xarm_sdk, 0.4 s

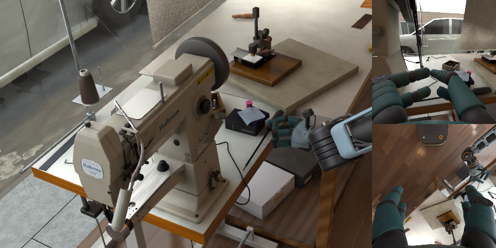R 513 21 1249, 0 0 -100, 0 100 0, 112, tips 19 -66 131, 19 66 131, -19 66 131, -19 -66 131. L 588 361 922, 80 60 0, 60 -80 0, 0, tips 1 0 132, 19 -13 106, -19 -13 105, -19 13 105. Camera -499 794 1782, 80 -14 -58, -24 -97 -10
right.set_servo_cartesian([513.0, 20.7, 1248.8, -179.9, -0.1, -180.0])
right.set_gripper_position(850)
right.move_thumb(18.6, -65.8, 131.2)
right.move_index(18.6, 65.7, 131.2)
right.move_middle(-18.6, 65.7, 131.2)
right.move_ring(-18.6, -65.7, 131.2)
left.set_servo_cartesian([587.9, 360.6, 922.0, -45.5, -89.9, -97.4])
left.set_gripper_position(0)
left.move_thumb(1.3, -0.2, 132.2)
left.move_index(18.6, -13.3, 106.0)
left.move_middle(-18.6, -12.8, 105.4)
left.move_ring(-18.6, 12.6, 105.4)

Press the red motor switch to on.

right.set_servo_cartesian([513.5, 20.5, 1198.6, -179.9, -0.1, -180.0])
left.set_servo_cartesian([587.9, 360.3, 870.9, -40.8, -89.8, -102.1])
left.move_thumb(1.3, 0.0, 131.4)
left.move_index(18.6, -13.3, 106.5)
left.move_middle(-18.6, -13.1, 105.7)
left.move_ring(-18.6, 13.0, 105.9)
